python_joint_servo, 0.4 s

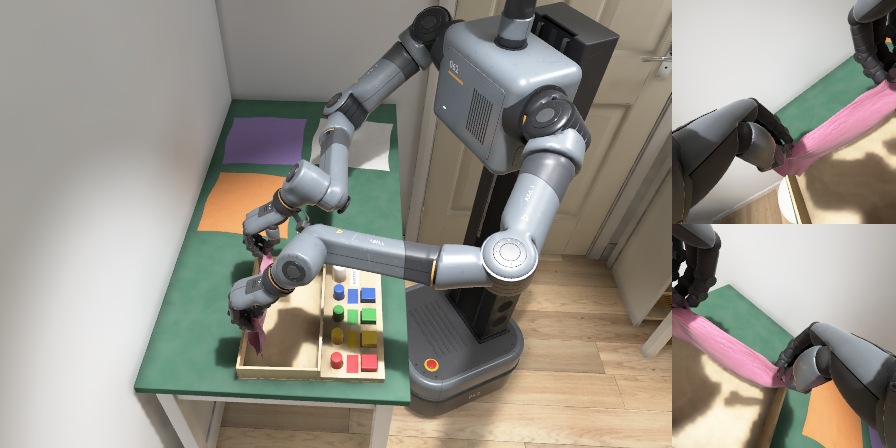R joints 51 14 -55 82 14 -95 85, 631 19 153, -1 1 -100, 91 -41 -1, 0, tips 16 46 121, 24 57 124, 6 57 124, -13 52 121. L joints 54 51 -58 86 58 -50 23, 703 172 152, 1 -1 -100, -91 41 -1, 0, tips 17 -43 121, 24 -58 125, 6 -58 124, -13 -52 121. Torso joints 708. Base. Camera 791 799 1051, -28 -64 -72, -92 40 0
right.servo_j([0.895, 0.236, -0.959, 1.428, 0.236, -1.655, 1.482])
right.gripper.move(0.000)
right.move_thumb(0.016, 0.046, 0.121)
right.move_index(0.024, 0.057, 0.124)
right.move_middle(0.006, 0.057, 0.124)
right.move_ring(-0.013, 0.052, 0.121)
left.servo_j([0.934, 0.886, -1.006, 1.499, 1.016, -0.867, 0.409])
left.gripper.move(0.000)
left.move_thumb(0.017, -0.043, 0.121)
left.move_index(0.024, -0.058, 0.125)
left.move_middle(0.006, -0.058, 0.124)
left.move_ring(-0.013, -0.052, 0.121)
torso.move(0.708)
base.move(0.000, 0.000, 0.000)

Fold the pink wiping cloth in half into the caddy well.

right.servo_j([0.967, 0.245, -0.908, 1.350, 0.277, -1.628, 1.415])
right.move_thumb(0.021, 0.069, 0.107)
right.move_index(0.023, 0.039, 0.116)
right.move_middle(0.006, 0.047, 0.120)
right.move_ring(-0.013, 0.053, 0.121)
left.servo_j([1.046, 0.795, -1.012, 1.342, 1.083, -0.903, 0.342])
left.move_thumb(0.021, -0.068, 0.108)
left.move_index(0.023, -0.038, 0.116)
left.move_middle(0.006, -0.048, 0.120)
